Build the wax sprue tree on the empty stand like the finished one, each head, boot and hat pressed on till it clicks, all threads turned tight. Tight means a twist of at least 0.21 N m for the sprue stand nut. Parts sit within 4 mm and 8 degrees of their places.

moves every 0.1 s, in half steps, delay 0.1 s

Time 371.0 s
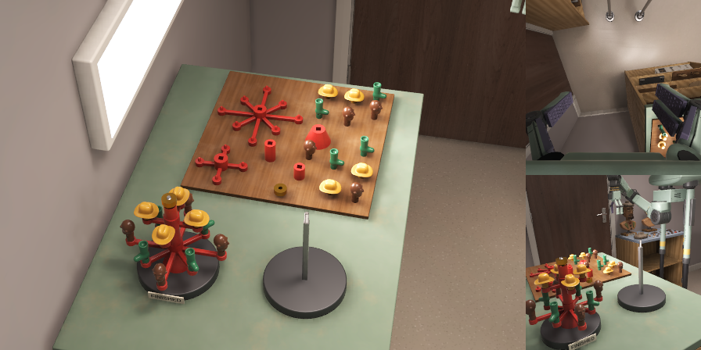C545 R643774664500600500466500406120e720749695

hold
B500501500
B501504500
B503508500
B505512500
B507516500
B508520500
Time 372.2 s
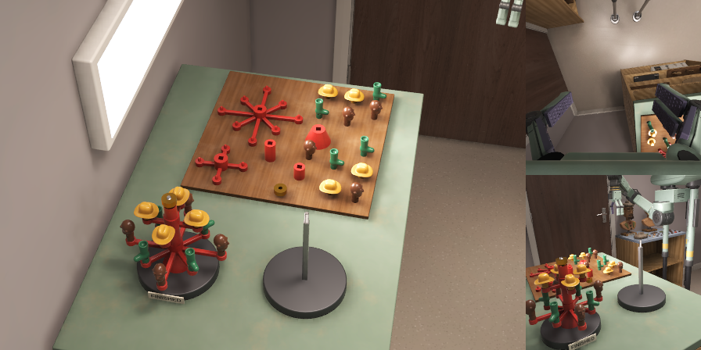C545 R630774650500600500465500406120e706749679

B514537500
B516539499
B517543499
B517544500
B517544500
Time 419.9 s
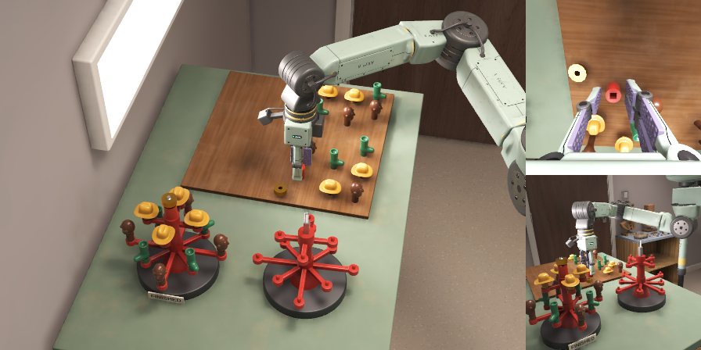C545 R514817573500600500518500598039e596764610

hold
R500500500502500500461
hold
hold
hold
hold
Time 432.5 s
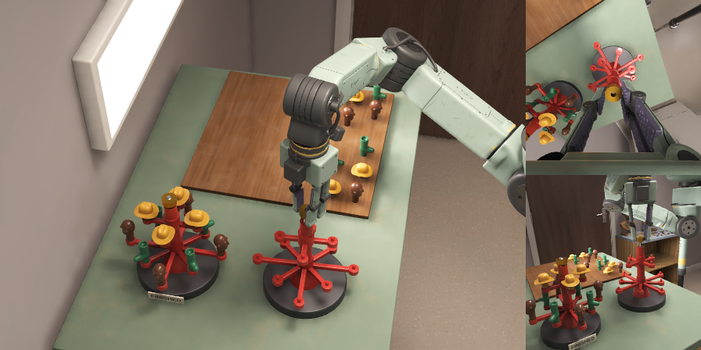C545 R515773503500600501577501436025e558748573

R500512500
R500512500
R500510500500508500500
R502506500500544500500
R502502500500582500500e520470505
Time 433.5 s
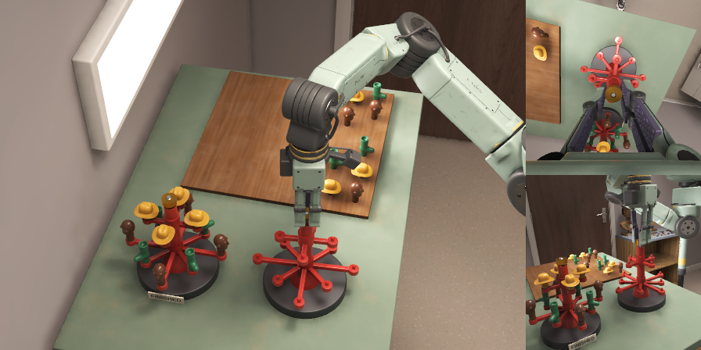C545 R515775503500600501479501402025e563739574

R500502498500606500500e500502502
R500502498500608500500e496506502
R500502498500608500500e502498500
R500502498500606500500e500502502
R500502498500610500500e502500502
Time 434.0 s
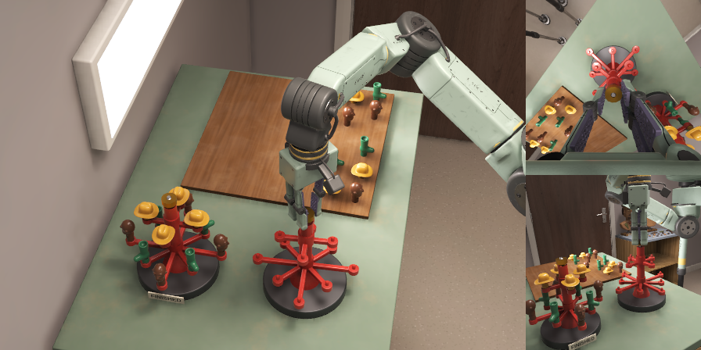C545 R515775503500600500407500462025e563740574

R500502498500608500500e500504502
R500502498500606500500e498508502
R500502498500606500500e500502502
R502502498500606500500e502500502
R502504498500608500500e504496502
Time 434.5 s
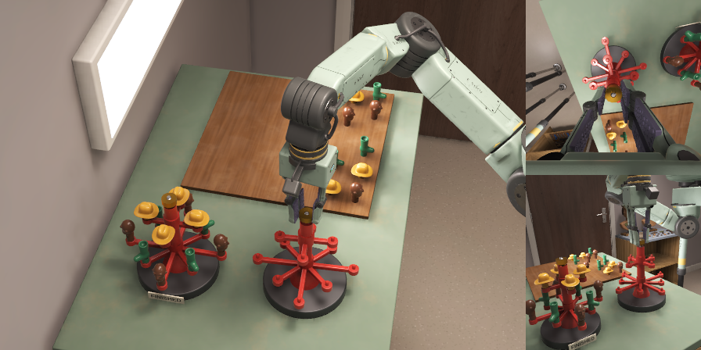C545 R515775503500600500418500557025e563740575

R502504498500606500500e498504502
R502504498500610500500e500502502
R502504498500606500500e498506502
R502504498500606500500e502498500
R502504498500608500500e500500500
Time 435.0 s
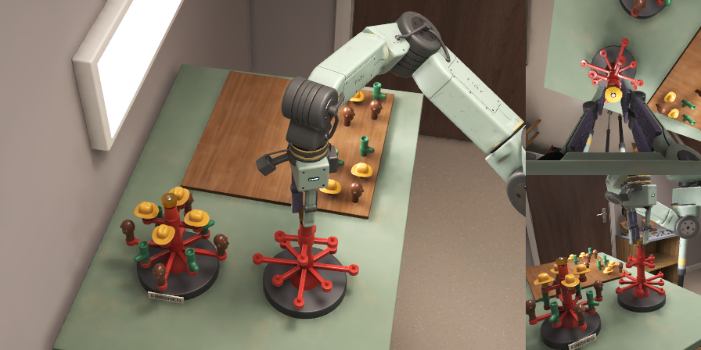C545 R515775503500600500501500600025e563740575

R502504498500608500500e498504502
R502504498500606500500e500502502
R502504498500608500500e496506500
R502504498500608500500e502498500
R502504498500606500500e500500500
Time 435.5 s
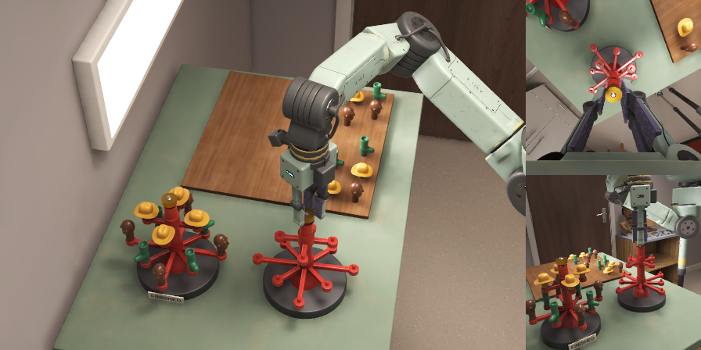C545 R515775503500600500584500554025e564740575

R502504498500606500500e504492498
R502504498500608500500
R500504498500600500500
R500504498500564500500
hold
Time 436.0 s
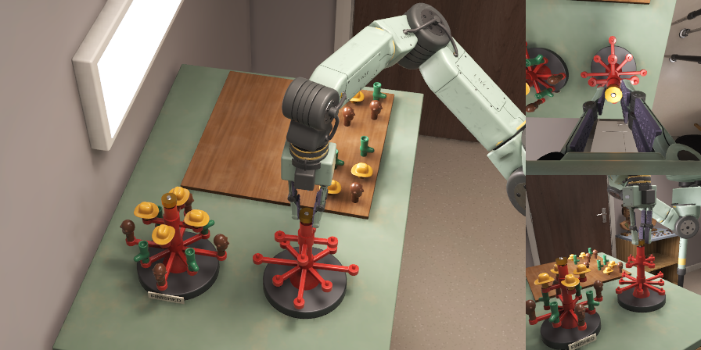C545 R515775503500600500596501473025e567734574

hold
hold
R500504498500500500511
hold
R500502498500498500500
hold
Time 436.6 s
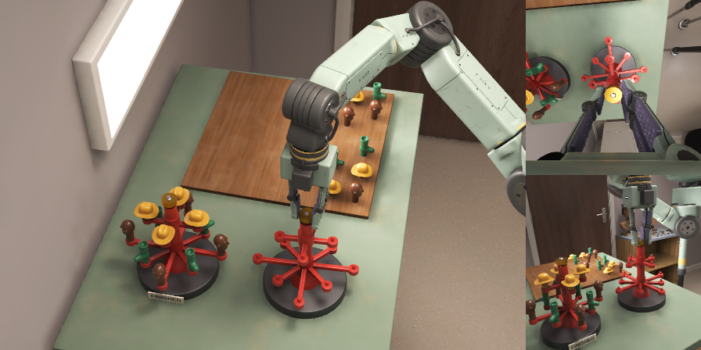C545 R515776502500600500596500471034e567734574

hold
R500500500
R500500500500478500500e490516504
R500500500500436500500
R500502500500406500500
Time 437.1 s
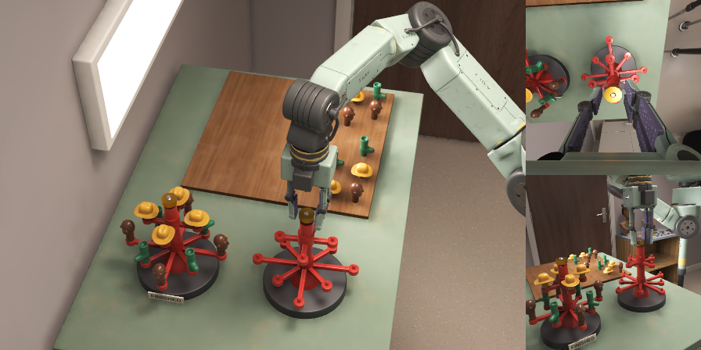C545 R515776502500600500599500483036e565737574

R500502498500398500500
R500500500500396500500
R500500500500396500500e474542501
R500500500500394500500
R500502500502396500500e482526495
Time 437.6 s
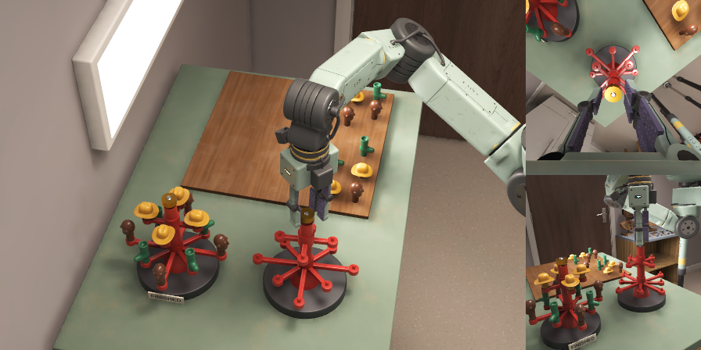C545 R515776502500600499572501570036e559747575

R500500500502394500500e494510498
R500500500500396500500e500500500
R500500500500394500500e502496500
R500500500500396500500e500498500
R500500500500394500500e500500500
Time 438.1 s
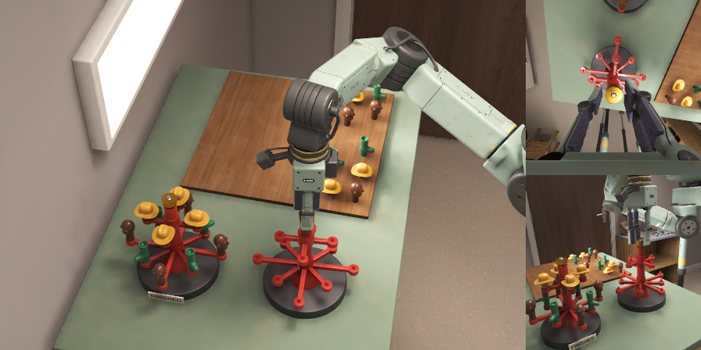C545 R515776503500600500484500599036e558748575

R500500500500394500500e500500500
R500500500500394500500e500498498
R500500500500394500500e500498498
R500500500500396500500e500498500
R500500500500396500500e500500500
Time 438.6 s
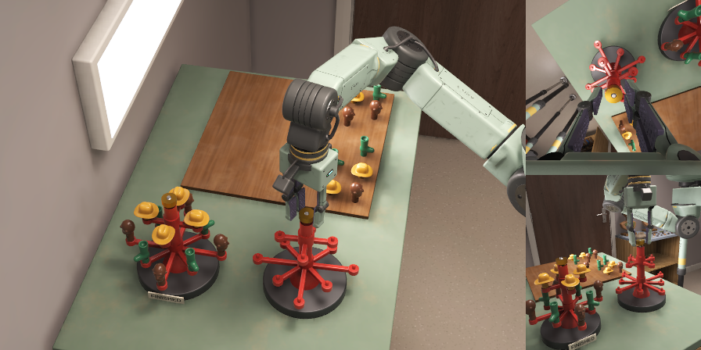C545 R515776503500600500410500543036e558748575

R500500500500396500500e500500500
R500500500500394500500
R500500500500394500500e498500498
R500502500500394500500e500498498
R500500500502396500500e504492500
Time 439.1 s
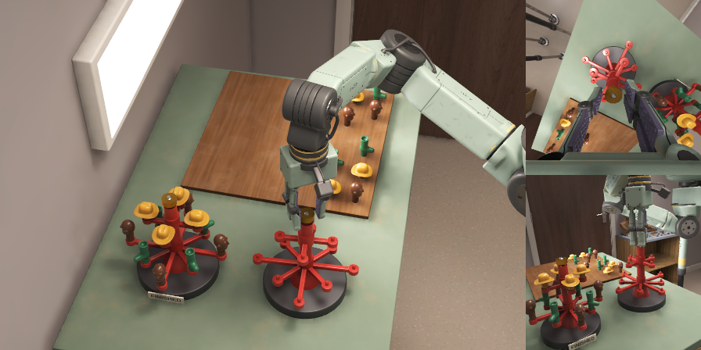C545 R515776503500600500413500451036e558749574

R500500500500396500500e498502498
R500500500500396500500e502496500
R500500500500394500500e498502500
R500498500500394500500e502494500
R500500500500394500500
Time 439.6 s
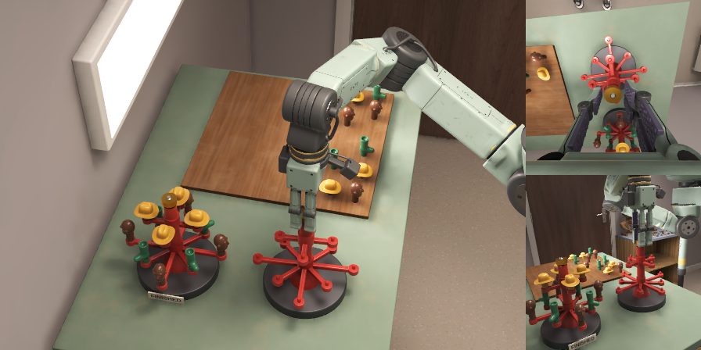C545 R515776502500600500490500400036e558748574

R500500500500396500500e500500500
R500500500500396500500e500500500
R500500500500418500500
R500500500500458500500
hold
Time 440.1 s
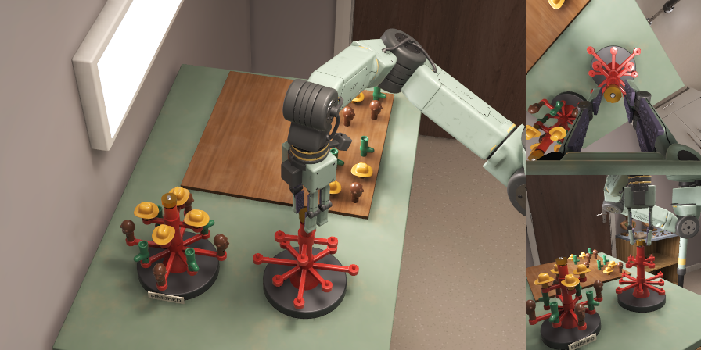C545 R515776502500600500568500426036e557750574

hold
hold
R500500500500500500464
R500500500500508500500
R500500500500542500500
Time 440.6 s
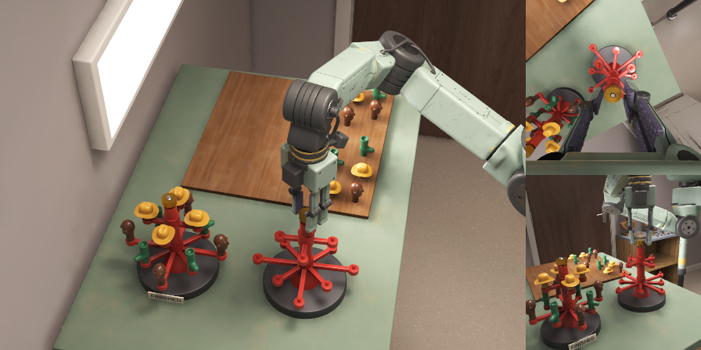C545 R515776503500600500567500426028e557750574

R500500500500580500500
R502500500500602500500
R502500500500608500500e528458503
R502500498500606500500
R502500498500604500500e516476501
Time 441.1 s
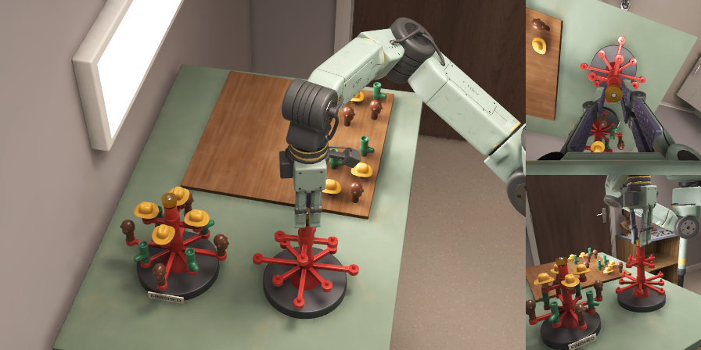C545 R515776503500600501488501401025e563741575

R502500498498604500500e508490500
R502500498498606500500e498504502
R502500498500604500500
R500500498500604500500e500502502
R500500498500606502500e498504500
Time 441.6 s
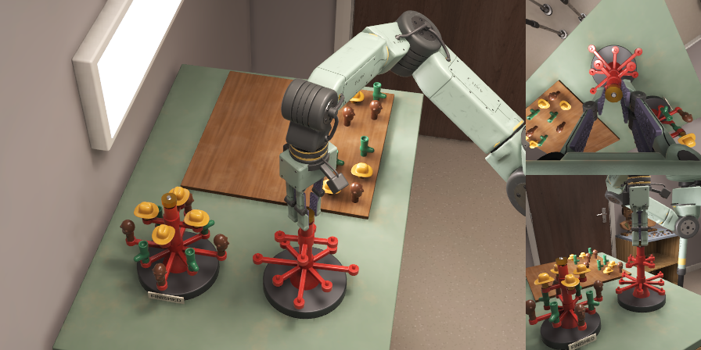C545 R515776503500600501412500452025e564740575

R500502498500604500500e496508502
R500502498498604502500e502498502
R500502498500604502500e502500502
R500502498500606500500e498506500
R500502498500606500500e500502500
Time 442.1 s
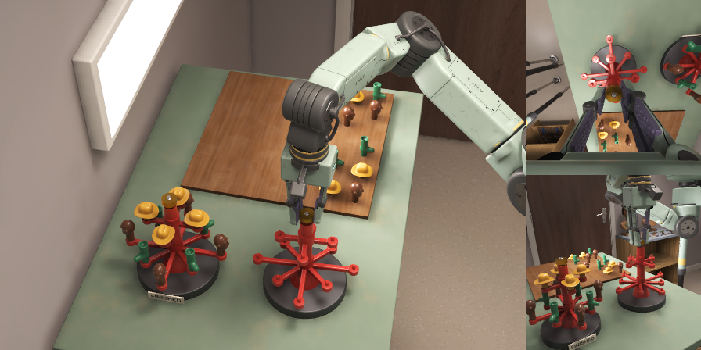C545 R515776503500600500410500544025e563740575

R500502498500606502500e500500502
R500502500500606502500e502496502
R500502500500606500500e498506502
R500502500500604500500e502498500
R500502500500606500500e500502500
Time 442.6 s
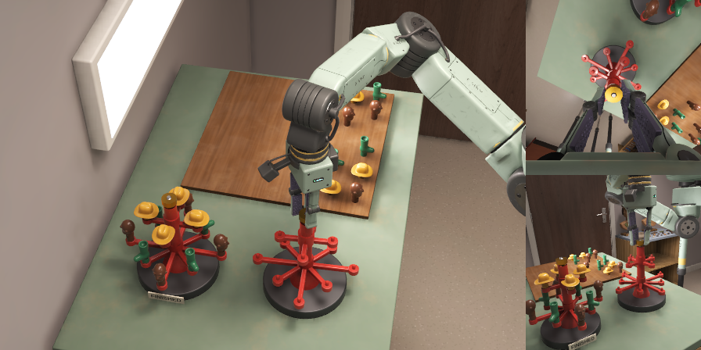C545 R515776503500600500485500599025e563740575

R500502500500604500500e500500500
R500502500500606500500e498504502
R500502500500606500500e502498502
R500502500500608500500e500500500
R500502500500604500500e498506502
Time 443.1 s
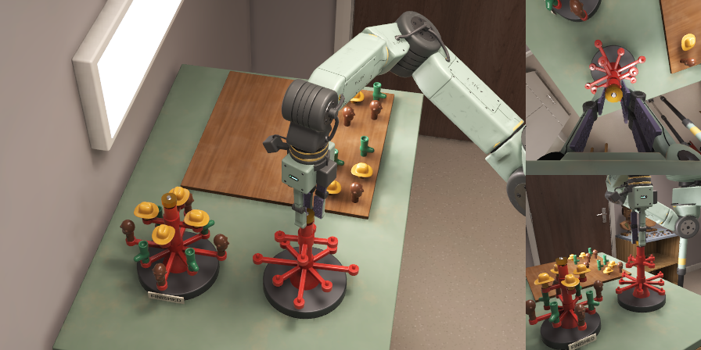C545 R515776502500600500572500569025e563740575

R502502500500604500500e500502502
R502502500500606500500
R502502500500604500500e512484500
R502502500500598500500e506494500
R502502500500564500500
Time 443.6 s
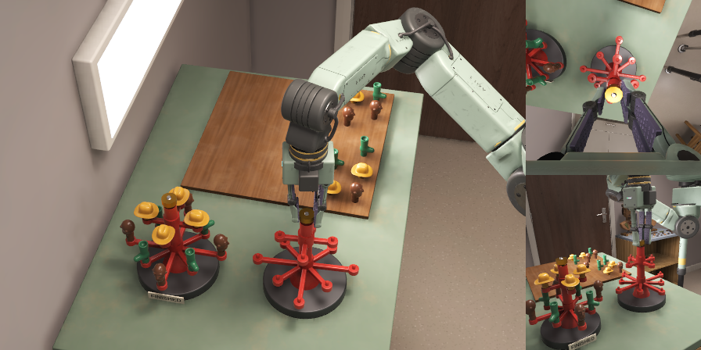C545 R515776503500600500598500482025e565738574

R502502500500524500500
hold
hold
R502502500500498500510
hold
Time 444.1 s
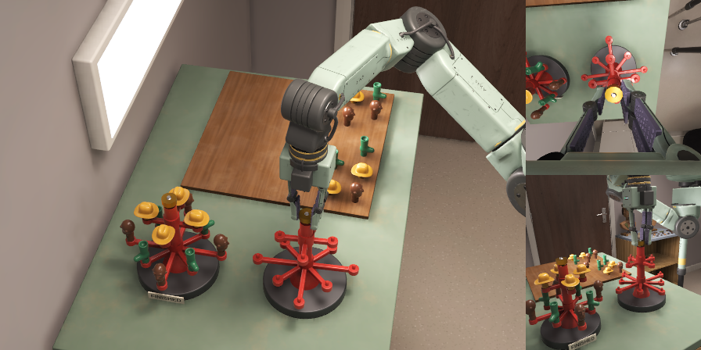C545 R515776503500600500596500472025e565737574

hold
hold
R500498500500492500500
R500498500500456500500
R500500500500418500500
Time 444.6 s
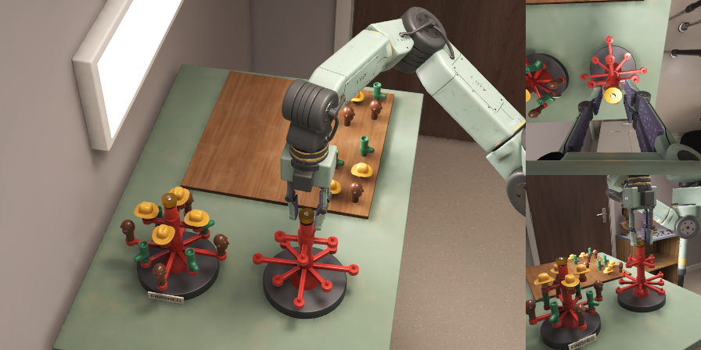C545 R515776503500600500599500485035e565738575

R500502500500400500500e472542501
R500500500500396500500
R500500500500396500500
R500500500500394500500
R500500500500394500500e492512498
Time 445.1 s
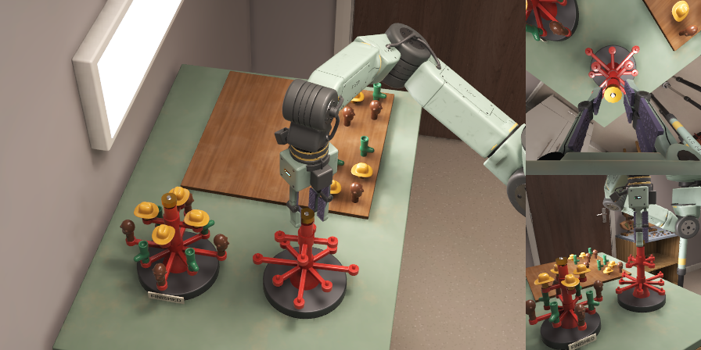C545 R515776503500600500570500571035e558748575

R500502500500396500500e498502498
R500500500502396500500e502496500
R500500500500394500500e498500498
R500500498500396500500e502496500
R500500500500394500500e500502500
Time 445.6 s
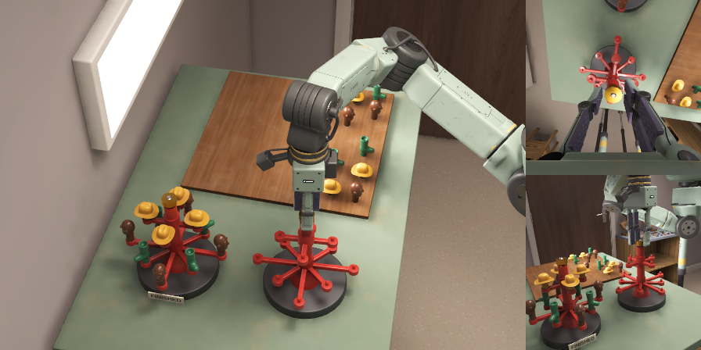C545 R515776503500600500482500598035e558748575

R500500500500396500500e502496500
R500500500500394500500
R500500500500396500500e500500502
R500500500500396500500
R500500500500396500500e504494500
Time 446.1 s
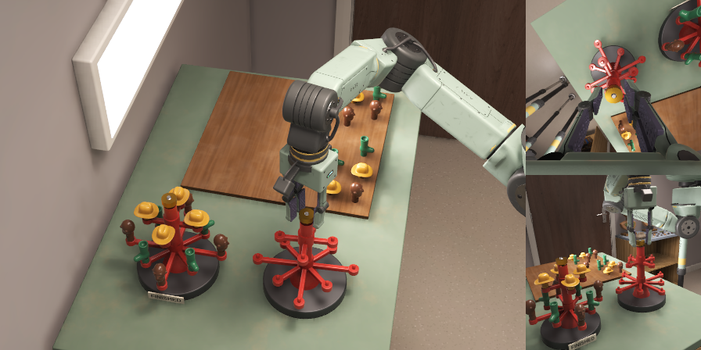C545 R515776503500600500409500542035e558749575

R500500500500396500500
R500500502500396500500e504494500
R500500500500392500500e500500500
R500500500500394500500e504492500
R500500498500396500500e498502500
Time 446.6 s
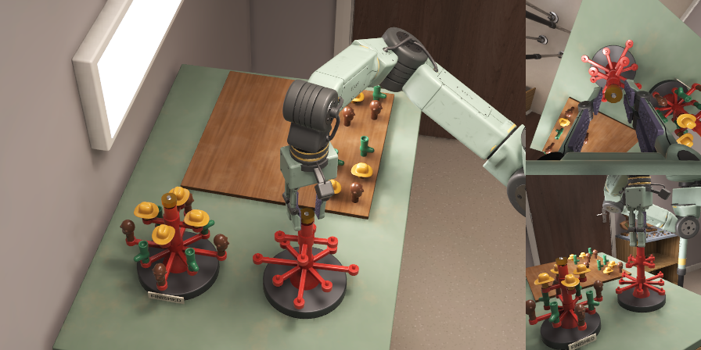C545 R515776503500600500413500451035e558749575

R500500500500394500500e502494500
R500500500500394500500e498502500
R500500502500396500500e504494500
R500500500500392500500
R500500500500394500500e498502498
